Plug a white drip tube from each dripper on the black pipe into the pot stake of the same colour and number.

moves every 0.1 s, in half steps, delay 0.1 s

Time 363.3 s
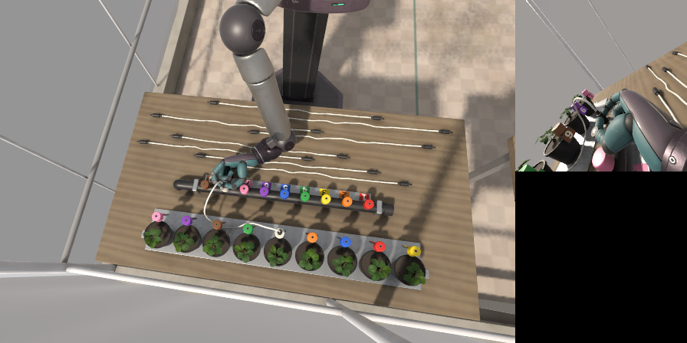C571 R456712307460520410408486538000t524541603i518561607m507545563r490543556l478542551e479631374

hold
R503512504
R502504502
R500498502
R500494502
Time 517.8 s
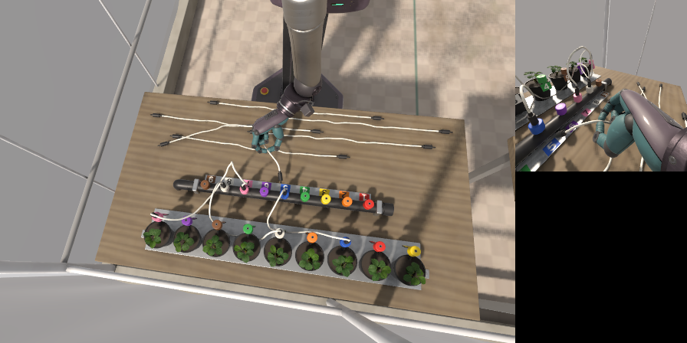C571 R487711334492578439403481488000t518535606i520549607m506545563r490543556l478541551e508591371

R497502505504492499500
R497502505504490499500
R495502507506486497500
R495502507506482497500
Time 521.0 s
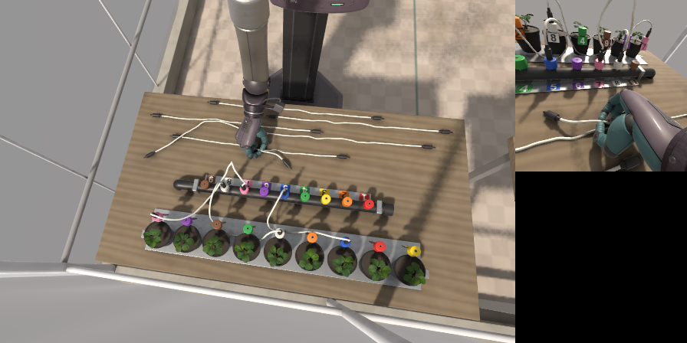C571 R482728341531591473434500425000t518535606i520549607m506545563r490543556l478541551e484595377

hold
hold
hold
hold
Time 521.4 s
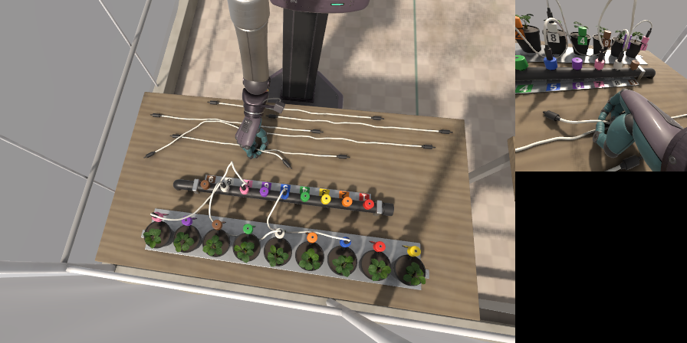C571 R482728341531591473434500425000t518535606i520549607m506545563r490543556l478541551e484595377

Rr499501500
Rt500508496i501495495m500500502r500500502l500500501
Rt500500499i500507499m500499507r500499504l500499503
Rt500495501i498515500r500499506l500499505
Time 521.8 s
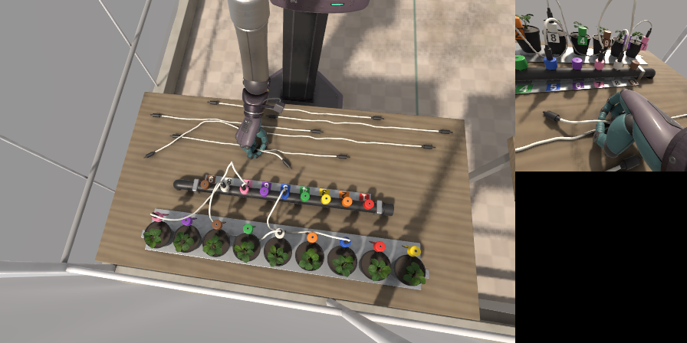C571 R482728341531591473434500425000t518536605i521551607m506544565r490542558l478541552e484595377

Rt500493502i497515501m500498508r500499504l500499504
Rt500494501i497511501m500500506
Ri499503501r500500502l500500502
hold
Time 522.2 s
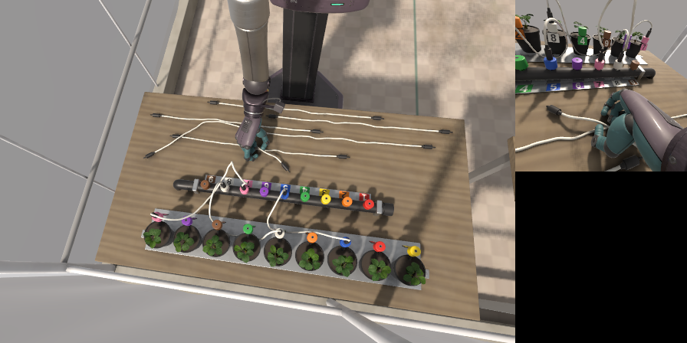C571 R482728341531591473434500425010t518529607i518566608m506543574r490541562l478540557e484595377

Rr500500502
Rr500500502l501500501
hold
Rr500499501
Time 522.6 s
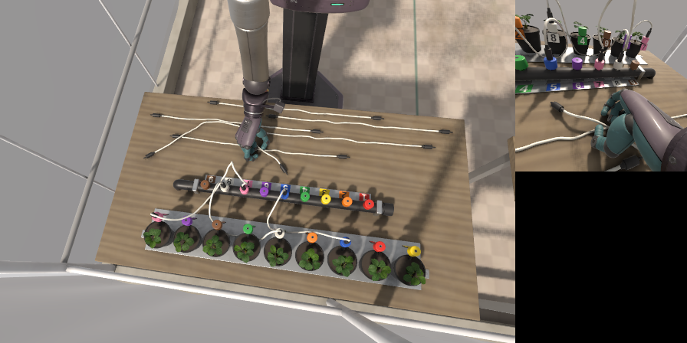C571 R482728341531591473434500425010t518529606i518565608m506544574r490541565l478540558e484595377

Rr500499501l500499501
hold
hold
hold
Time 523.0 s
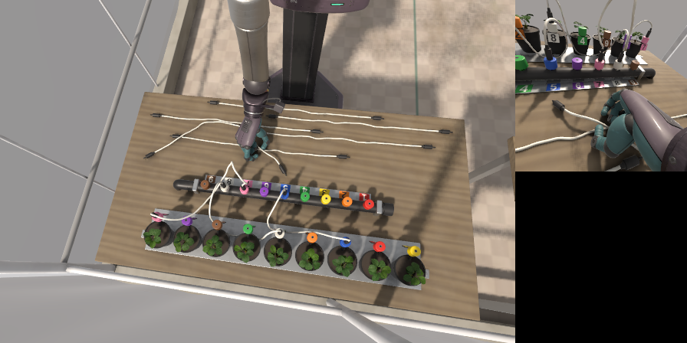C571 R482728341531591473434500425010t518529606i518565608m506544574r490540566l478539559e484595377

R501480504500502500500
R505460503502504500500
R516438498502512502500
R531432489503520504500
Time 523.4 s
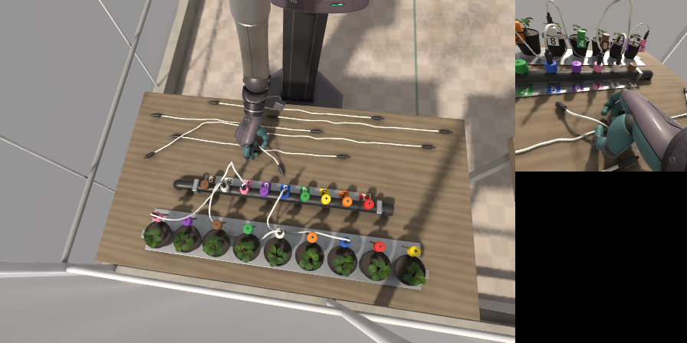C571 R483723341530591472432500427010t518529606i518565608m506544574r490540566l478539559e486590378

R549448478505524503500
R558472471505524503500
R550500472504518501500
R533516477502512502500
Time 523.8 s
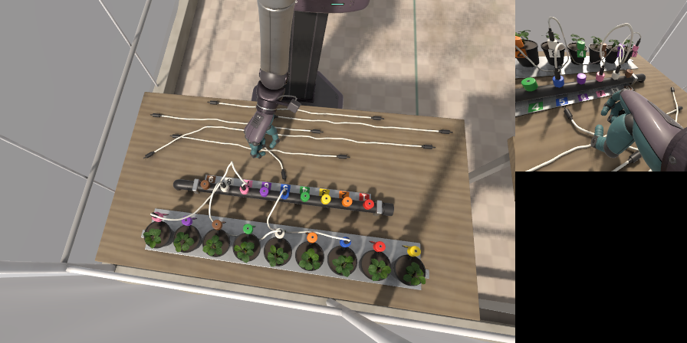C571 R492717337524593471423500437010t518529606i518565608m506544574r490540566l478539559e502583376

R514518488
hold
hold
hold
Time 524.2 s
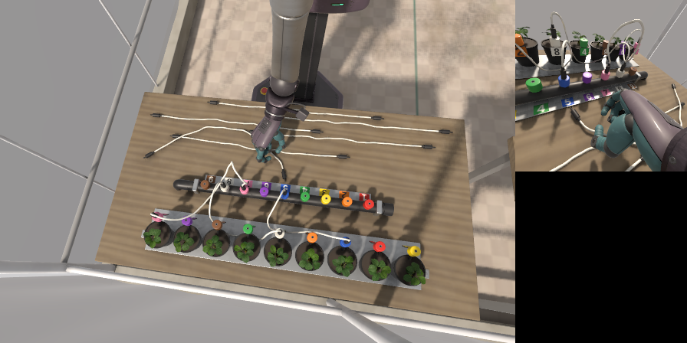C571 R493719335523593471421500439010t518529606i518565608m506544574r490540566l478539559e505585374

hold
hold
hold
hold
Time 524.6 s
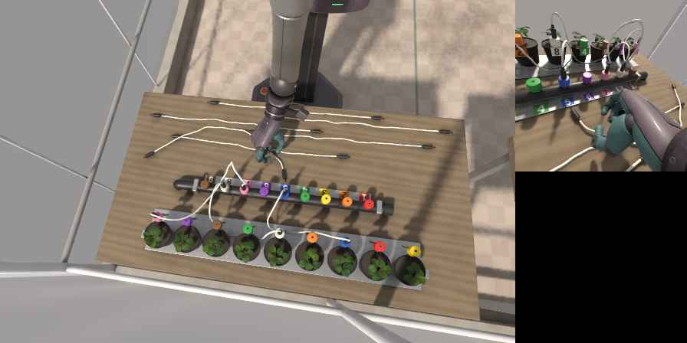C571 R493719335523593471421500439010t518529606i518565608m506544574r490540566l478539559e505585374

hold
hold
hold
hold
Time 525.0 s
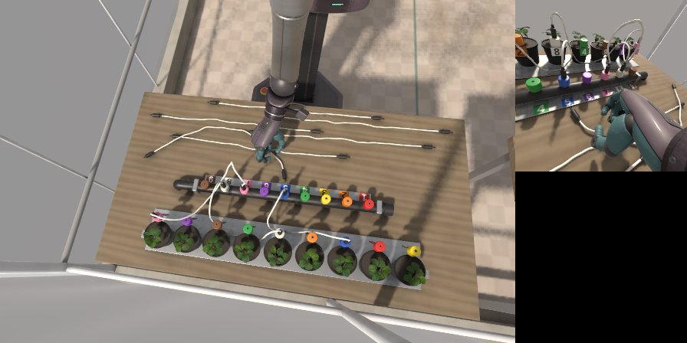C571 R493719335523593471421500439010t518529606i518565608m506544574r490540566l478539559e505585374

hold
hold
hold
hold
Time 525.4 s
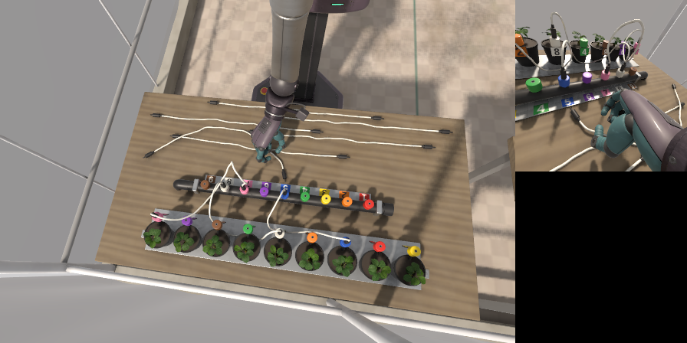C571 R493719335523593471421500439010t518529606i518565608m506544574r490540566l478539559e505585374

hold
hold
hold
hold
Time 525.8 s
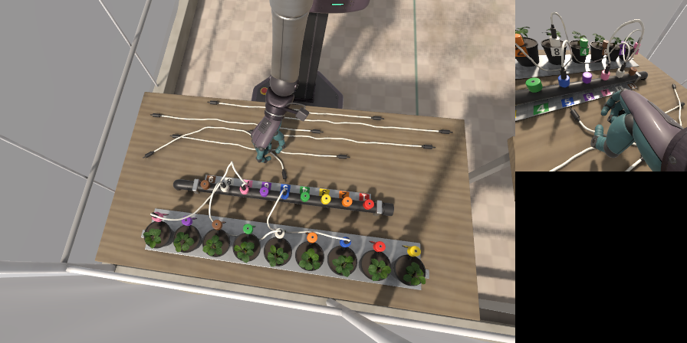C571 R493719335523593471421500439010t518529606i518565608m506544574r490540566l478539559e505585374

hold
hold
hold
hold
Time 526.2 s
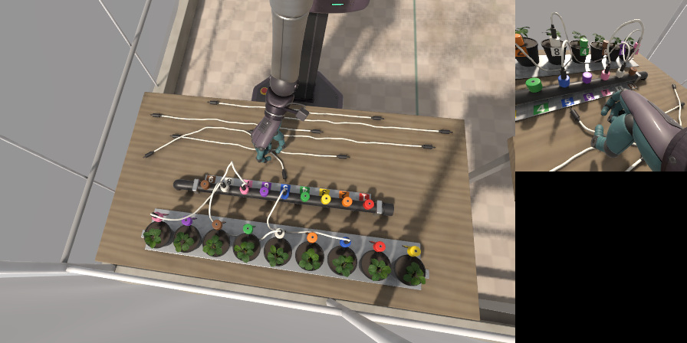C571 R493719335523593471421500439010t518529606i518565608m506544574r490540566l478539559e505585374

hold
hold
hold
hold
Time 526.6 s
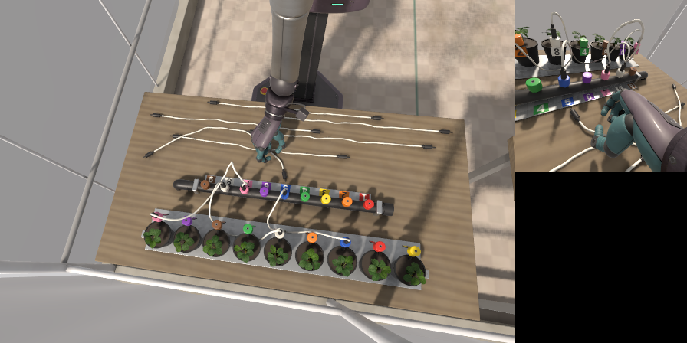C571 R493719335523593471421500439010t518529606i518565608m506544574r490540566l478539559e505585374

hold
R501502496500506500500
R507506491500514500500
R514510484498524500500
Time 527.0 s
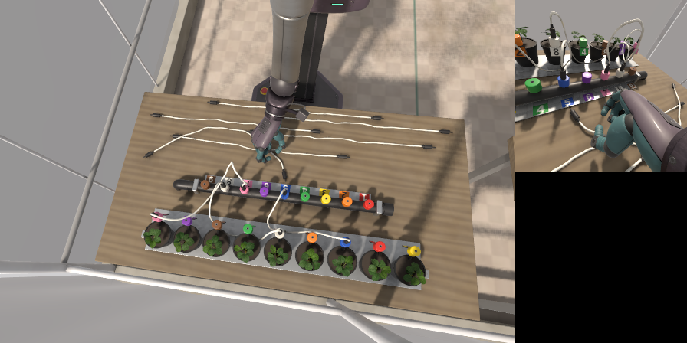C571 R494720334522593470419500441010t518529606i518565608m506544574r490540566l478539559e507585373

R517514477498530500500
R520518473500538500500
R523520468500542500500
R525520468500544500500
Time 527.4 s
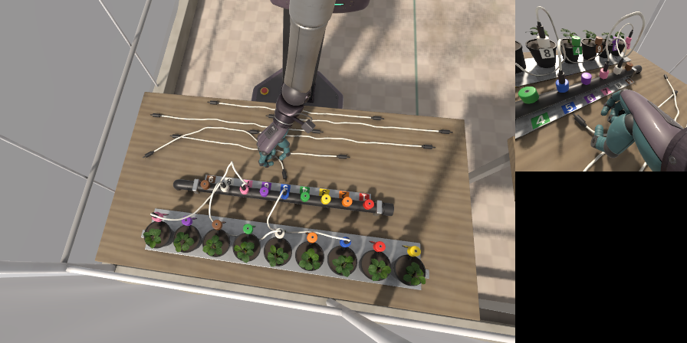C571 R497723328514593465407500462010t518529606i518565608m506544574r490540566l478539559e519589370

R523520468500542500500
R521518477500536500500
R515516481500530500500e562526496
R509518491500520500500
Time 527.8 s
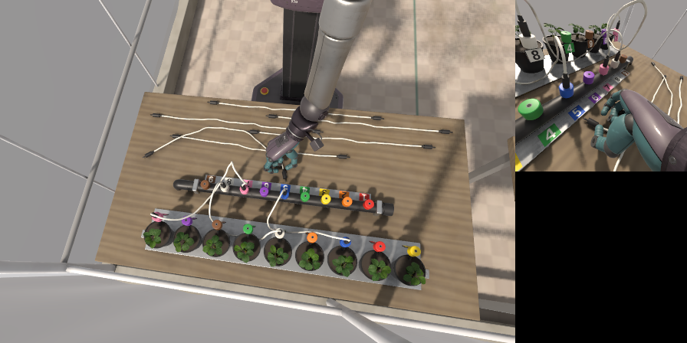C571 R500726324507593463402500480010t518529606i518565608m506544574r490540566l478539559e533594369

R505520491
R502524498
R500522498
R498516502
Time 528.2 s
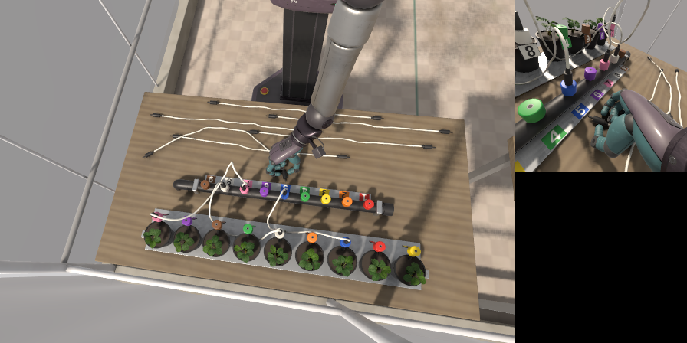C571 R501730323506593463401500485010t518529606i518565608m506544574r490540566l478539559e535598368

hold
Rt499501500
R498506502500500500500
Rt499505500i500495500
hold
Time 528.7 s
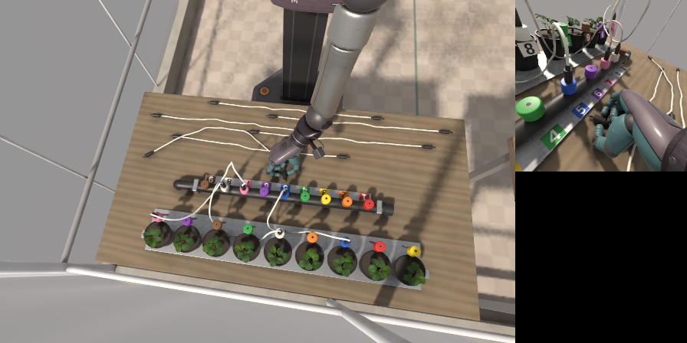C571 R501730323505593463401500485009t518530606i518564607m506544574r490540566l478539559e535599368

hold
Ri500496501
Ri500496501
Rt499498501i500496501
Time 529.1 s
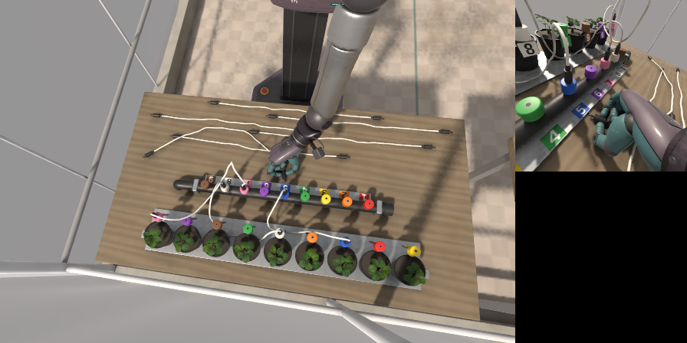C571 R501730323505593463401499485003t518533606i518559608m506544574r490540566l478539559e535599368

Rt500505498i501495497
Rt502517491i504485490m500500497r500500498l501500498
Rt504528482i506476481r500500497
Rt504529480i506475480m500500497l501501497
